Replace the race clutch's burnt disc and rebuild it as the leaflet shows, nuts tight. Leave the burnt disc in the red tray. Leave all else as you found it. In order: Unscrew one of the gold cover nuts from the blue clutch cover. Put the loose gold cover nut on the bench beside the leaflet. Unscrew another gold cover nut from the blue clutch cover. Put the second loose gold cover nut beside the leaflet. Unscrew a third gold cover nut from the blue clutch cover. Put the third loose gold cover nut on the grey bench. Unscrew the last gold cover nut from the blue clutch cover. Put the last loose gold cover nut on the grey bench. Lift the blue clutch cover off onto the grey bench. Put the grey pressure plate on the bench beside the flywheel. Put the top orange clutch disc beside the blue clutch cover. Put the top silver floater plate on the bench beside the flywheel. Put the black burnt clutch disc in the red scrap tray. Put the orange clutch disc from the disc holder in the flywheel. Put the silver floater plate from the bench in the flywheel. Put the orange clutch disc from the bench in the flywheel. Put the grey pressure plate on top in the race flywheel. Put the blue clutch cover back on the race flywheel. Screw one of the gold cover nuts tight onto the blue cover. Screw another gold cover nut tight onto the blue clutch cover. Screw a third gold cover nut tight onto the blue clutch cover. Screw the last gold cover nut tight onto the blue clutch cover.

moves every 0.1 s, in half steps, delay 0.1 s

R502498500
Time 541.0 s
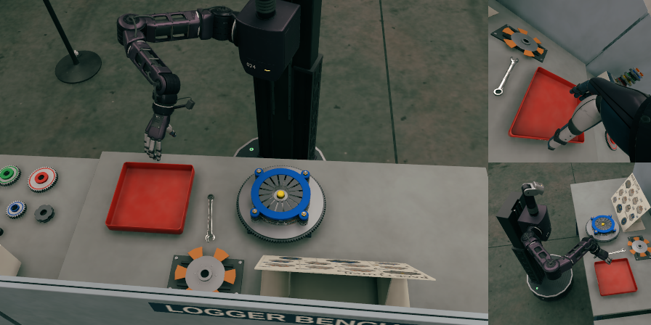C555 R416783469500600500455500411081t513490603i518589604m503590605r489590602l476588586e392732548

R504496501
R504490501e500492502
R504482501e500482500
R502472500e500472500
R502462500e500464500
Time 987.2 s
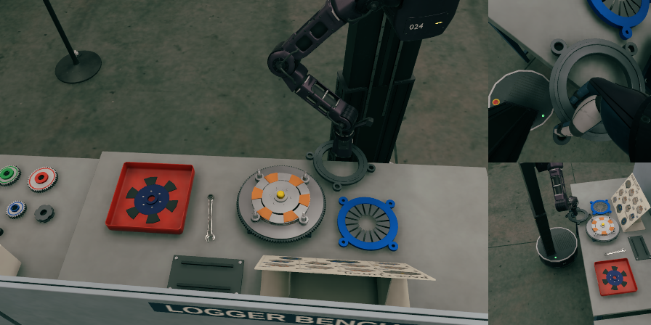C555 R564826492514579560488561422020t513507605i516541602m503538600r490538597l483532546e512739513

hold
Rt500508499i501495497m501499497r501501500
R502494499493500505500t500513498i501492495m501499496r501502500
Rt499516497i501489493
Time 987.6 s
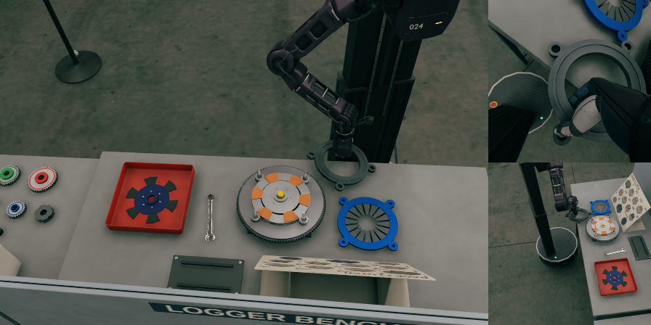C555 R564826491514581558488559420023t513507605i516544603m503541601r490540598l483532546e512739514

R502494499493500503500t499523497i499482490m501494493r502495495
Rt502527497i499483490m500489491r501487492
Rt504530496m499485488r501484490
Rt505529498m499485488
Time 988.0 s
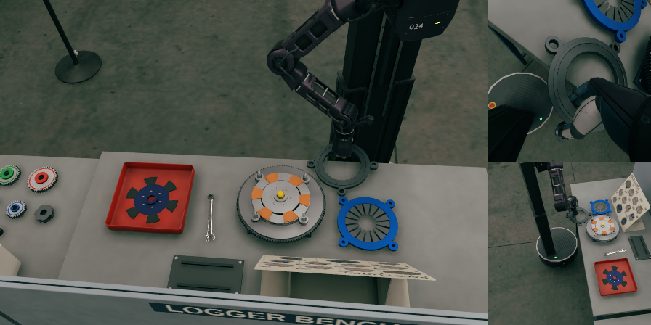C555 R564826491514581557488558420025t509507604i519544602m506544601r489547600l483532546e512739514

R501490497491500504500
R501488497486500503500
R502486499482500504500
R502484499484500504500
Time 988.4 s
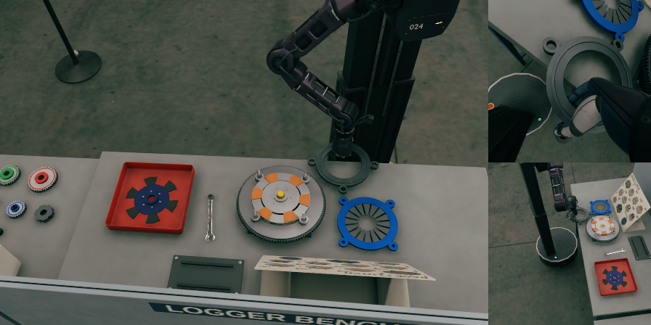C555 R564825491513582555487557418024t512506605i520543602m504542601r490543599l483532546e512739515

R503484501484500504500
R502484499486500503500
R504488499486500503500
R501490497
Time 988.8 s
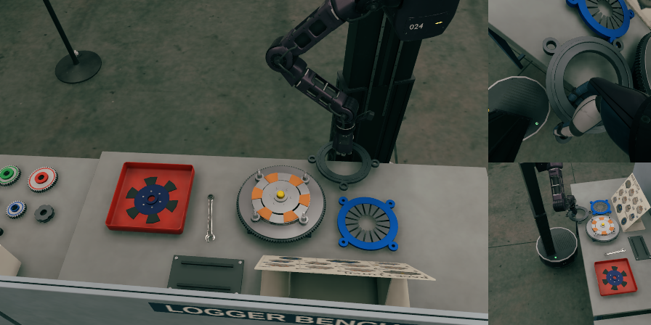C555 R564824492512585551487552416024t512506605i520543602m504542601r490543599l483532546e511738517

hold
hold
hold
R501498497496504500500
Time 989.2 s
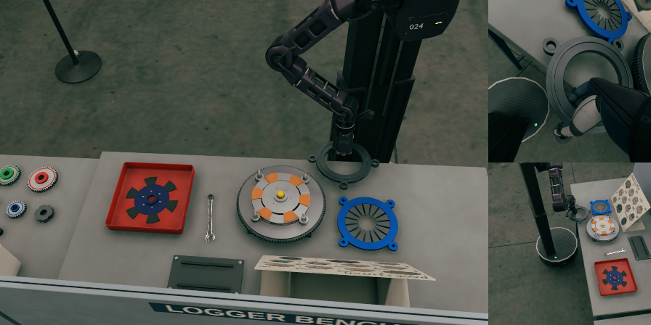C555 R564824492512586550487551415024t512506605i520543602m504542601r490543599l483532546e511738517

R499502498497508499500
R499504498499510498500
R499504498499510498500
R500504500501510497500
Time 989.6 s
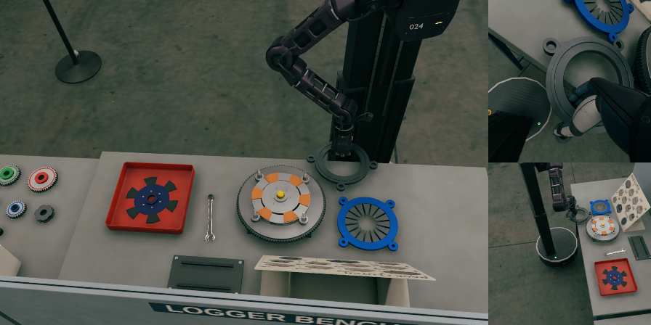C555 R564825492516584551484554417024t513506605i520543602m504542601r490543599l483532546e511738517

R498504501502510499500
R499500498504506500500
R500496496506504500500
R500496496506500500500
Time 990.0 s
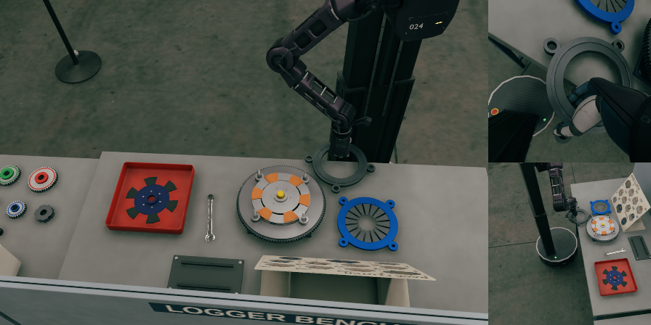C555 R564827492521580556481559422024t513506605i520543602m504542601r490543599l483532546e512739516

R500498496506498500500
R500500496504498499500
R501498497502500499500
hold
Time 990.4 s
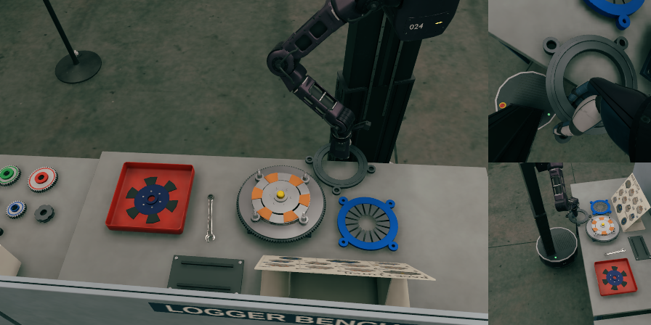C555 R564828492523575562483566427022t513507606i519542601m504541600r491542598l483532546e512739513

hold
hold
R501494497496500501500t501489499i497489495m500493495r500494497
Rt506477495i497487494m501490493r501492495
Rt510473492m501487490r501490493
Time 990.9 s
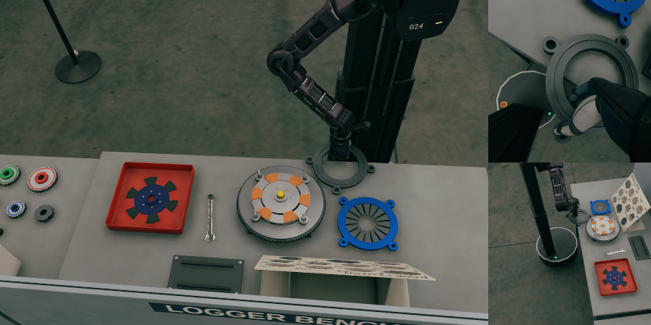C555 R564828492524575562483566427025t513502605i519540601m505540599r490541598l483532546e512739513

Rt511476490i498487493m501488489r502490492
R503504503506500500500t499486493i500490494m503492491
R503504503506500500500t494496498i501495496m501496495r500497498
R503500501t491502501i500502500m500502500r499503503
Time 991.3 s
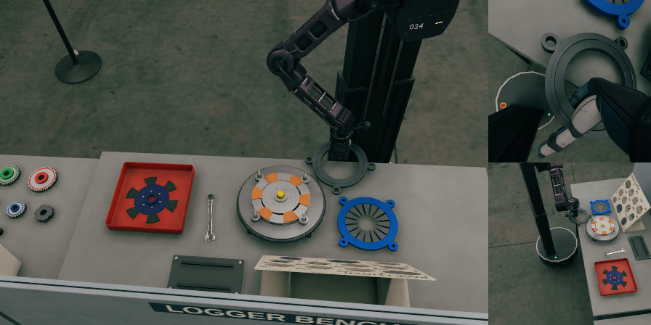C555 R564828492524574563483567428042t521475596i517529595m505532593r491533592l483532546e513740512

Ri500510504m499507505r498508506
Rt497503502i501512504m500511507r497512508
Rt499503502i503512504m500509507r497512506
Ri503504501m502503503r500506502
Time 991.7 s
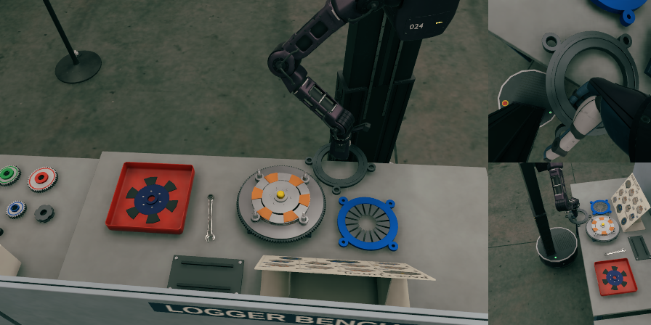C555 R564828492524574563483567428050t514478598i517541601m504542600r489542599l483532546e512739512

Ri500492497m501492497r503496497
Ri498486495m500484491r504487492
R501500497r502483490
R503508501497500503500m498490493r500484489
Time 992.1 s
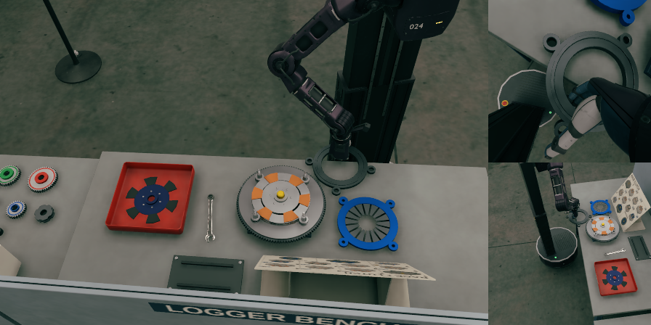C555 R564828492524574563483567428048t514481599i519542601m505541601r492543598l483532546e512740512

R503512503495500504500i498494497m500494495r500485488
R503512503491500505500i498494497
R503508501488500507500i498494497r501490492
R502508499485500506500i499494497r501494496
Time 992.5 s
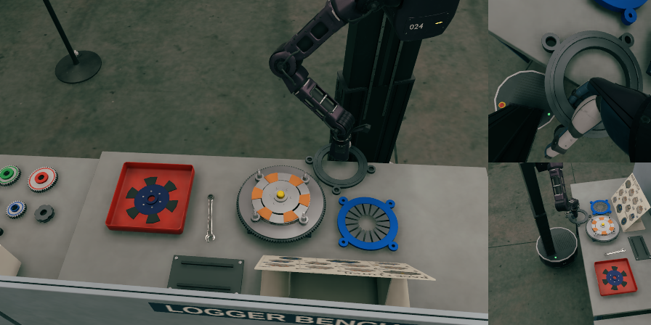C555 R564831492522576561482564426041t514481599i517534598m504534596r491534593l483532546e514741514

R502504499489502504500m500498499r500498500
R500502500i499497498r499502503
Rr497507505
Rr496511506
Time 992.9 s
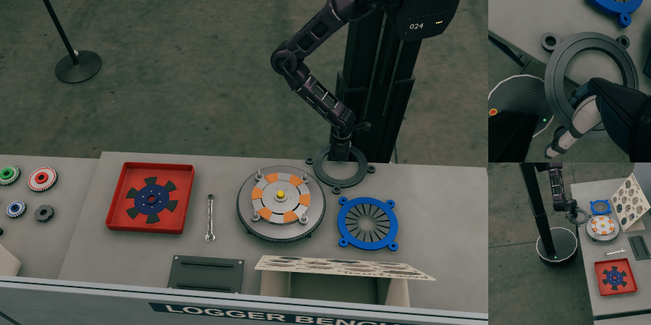C555 R564833492521581555480559422039t514481600i517532597m504533596r491534595l483532546e515741516

Rr499505502
Ri499497499m499497500r501500499
Ri499498501m500498501r502496498
Ri500500502m500500503r501497498
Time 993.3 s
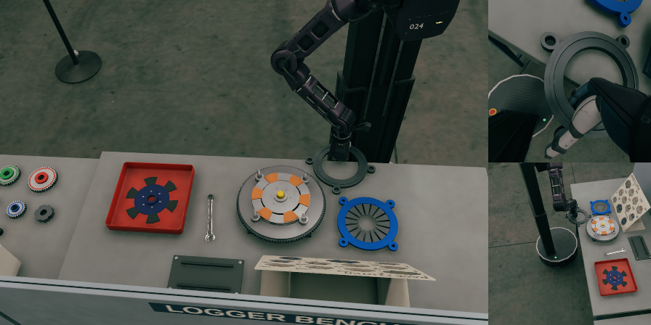C555 R564833492521580556479559422039t514481599i517532597m504532596r489541598l483532546e515742516

Ri500501502m500503503
Ri500502501m500503501
Ri500502500
Ri501504500m500501499
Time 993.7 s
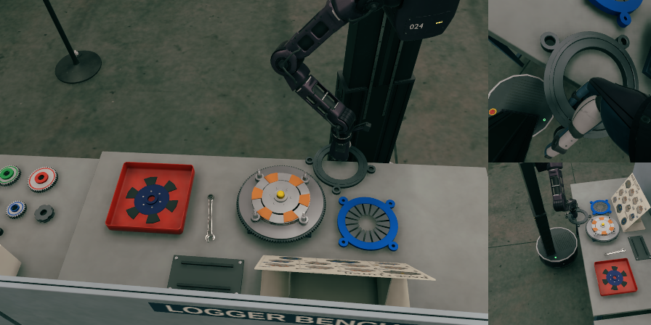C555 R564832492521580556479559422040t514481600i517534600m504534598r490538596l483532546e515741516

Ri500501498m500500499
Rt500498499i500500499m500501499
Ri500500499m500502500
Ri500501501
Rm500504501
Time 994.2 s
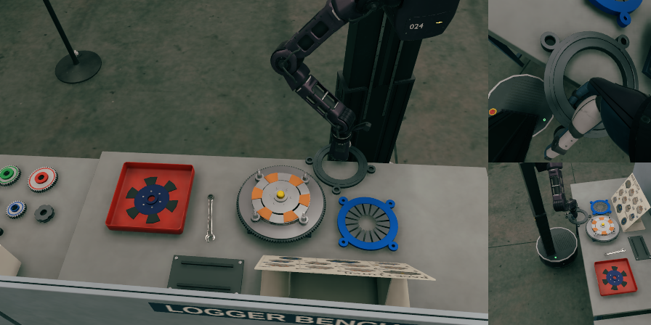C555 R563832492521580556479559422044t514479599i517535598m504535597r490538596l483532546e515741516

Rm500504501
Rm500505501
R504500499498490501500
R507502502499474503500
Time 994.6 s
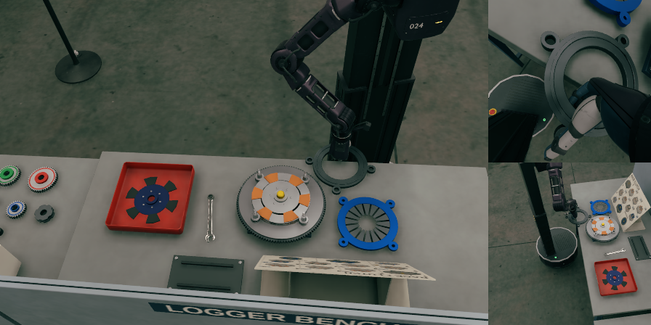C555 R563832492521581555479559422046t514479599i517536599m504538598r490538596l483532546e515741516

R507502502505470502500m500501500
R506500500513480500500m500498500e498500467
R503492497518492497500m500495500
R501484497516498498500m500494499
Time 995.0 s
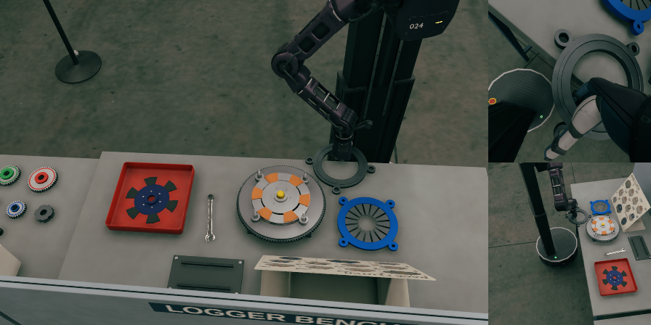C555 R564832493512578562491563423045t514479599i517536599m504537598r490538596l483532546e515742511

R501480497514500497500m501494499
R502480499512500498500i500498498m500497498
R504482499i500494496m500497496r501498499
R504488499504500499500i499492495m501498495r501496498
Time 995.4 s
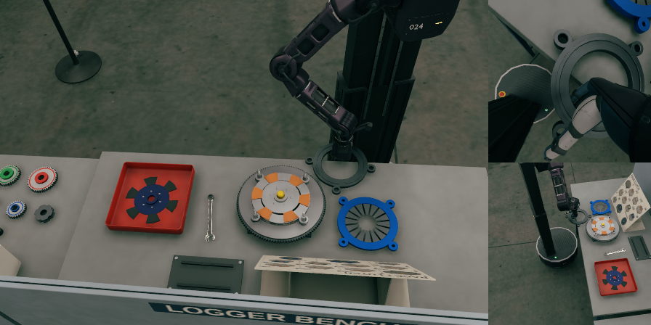C555 R564829493513572568492569428046t514479599i518538600m504537599r490540597l483532546e513740509

Ri498491494m500499495r501495497
Ri497490494m500499495r501495497
hold
Ri500492496m500498497
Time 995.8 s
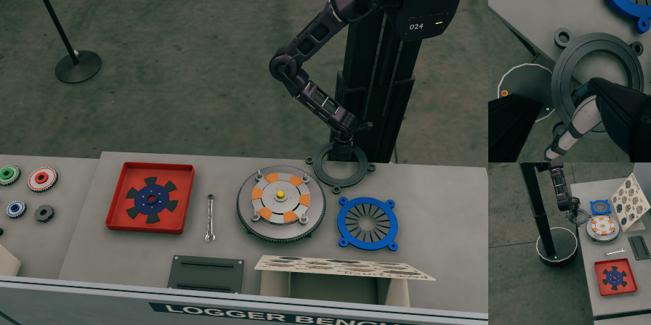C555 R564829493514572568492569428044t514479599i517534597m504537595r492537596l483532546e513740509

Ri500494498m500497500r500499498
Rt499508504i500497500m500496502r499501499
Rt499519506i500499500m501494501r499503500
Rt498524506i501501500m500497502r498504501
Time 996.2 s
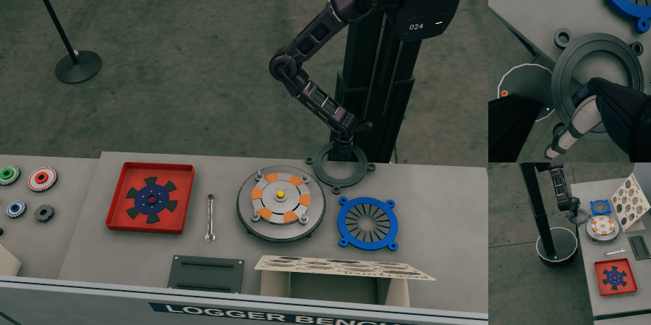C555 R564829493514572568493569428037t513486602i516535600m504536598r491539596l483532546e513740509

Rt499526503i501501498r498502502
Rt500520500i501502498m501500498
Rt501519498i501499497m501500496r500497500
Rt502523496i500493495m501500496r502493498
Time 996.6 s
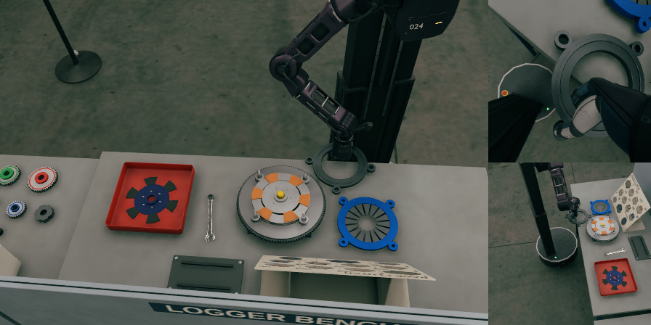C555 R564829493514572568493570429020t512509605i518543601m504541601r488543599l483532546e513740509

Rt503526493i498486492m500496494r503489495
Rt502526494i497487495m500491492r503485491
Rt502525495i497489496m500486489r503484489
Rt501525497i497489497m499485488
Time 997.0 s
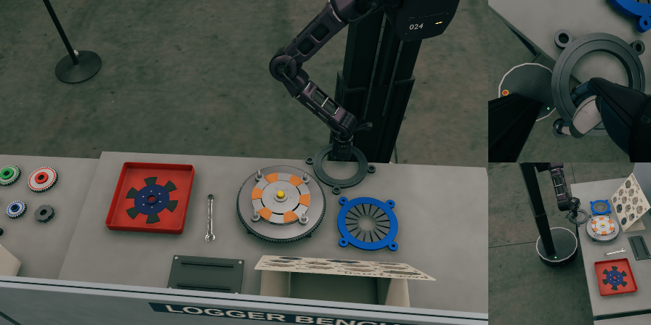C555 R564829493514571569493570429017t513513604i519543602m505542600r491542599l483532546e513740508

hold
hold
R502492499493498505500
R502490499489500504500
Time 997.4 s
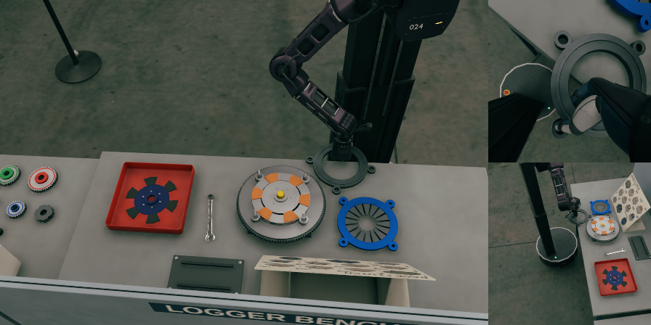C555 R564829493514571569493571430018t513513605i516544603m505542600r491541599l483532546e513740508

R503488501485500506500t499502499i501490495m499494496r499497496
R503486501482500504500t498504498i500486492m500490493r499496495
R503486501483500506500t497504498i499482490m502486489
R503486501482500504500t497509499i496483490m503485488r501492493
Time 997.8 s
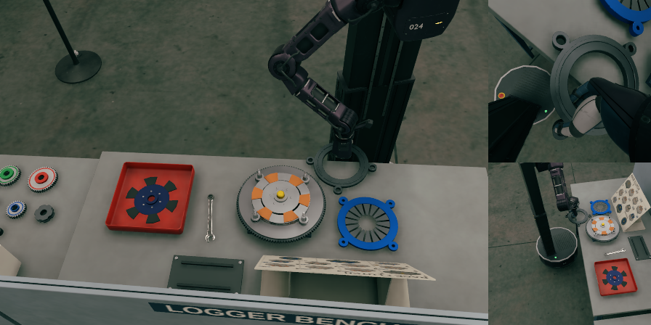C555 R564828493513575564492566425022t512507604i519542602m503541600r489543599l483532546e513740510

R503486501483498506500t499516499i496484489m502485487r503489491
R501478497482498504500t505523500i497484489m501485487r504486489
R501478497481498505500
R501482497479500506500
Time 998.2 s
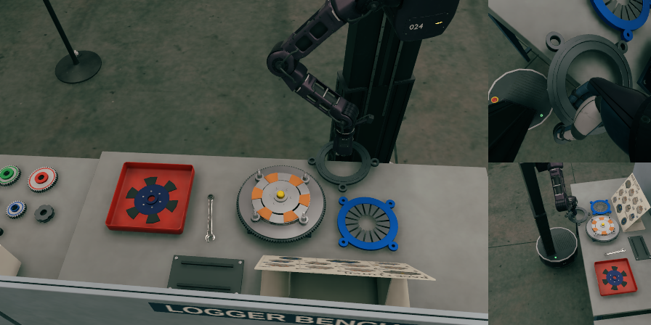C555 R564826493511580559491560420022t506504604i518539600m504538599r489541598l483532546e512739513

R502488499
hold
R502492499491500504500
hold
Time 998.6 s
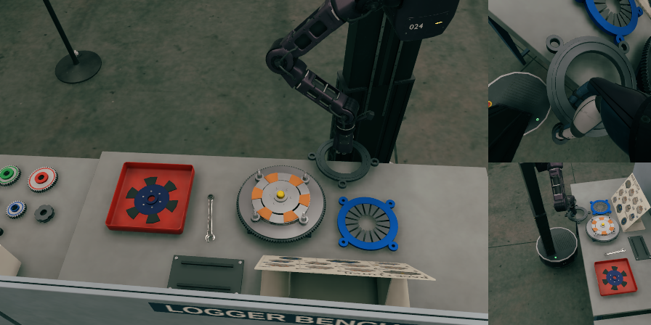C555 R564825493510583554490555417022t508504605i517539600m504538599r490539597l483532546e511738515

hold
hold
R503494497492500501500
hold
R501490497494500500500
